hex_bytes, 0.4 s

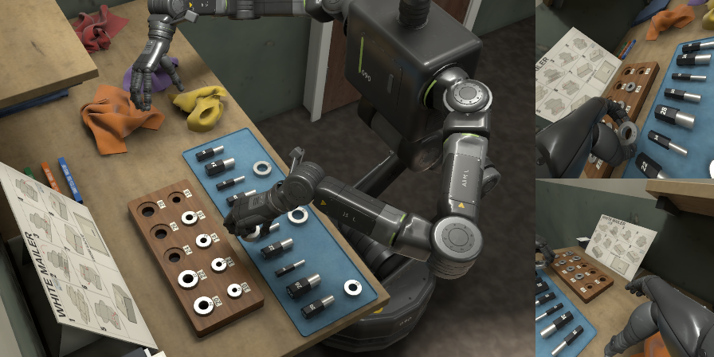R -224 1059 1158, 25 89 -38, -63 -15 -76, 96, tips 15 -12 123, 21 106 124, 4 106 125, -13 107 122, -28 104 102. L -4 1146 826, -1 100 1, 100 1 -9, 38, tips 15 -20 124, 24 -72 125, 6 -73 125, -10 -41 57, -22 -42 51. Base. Camera 1227, 2 76 65, 100 -3 0

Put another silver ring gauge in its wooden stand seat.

8027FB7FD800800800000800800800800800800800800800800800800800800800659310838800800800C3D8008008008008008008008008007F47F27F3800800800800800800
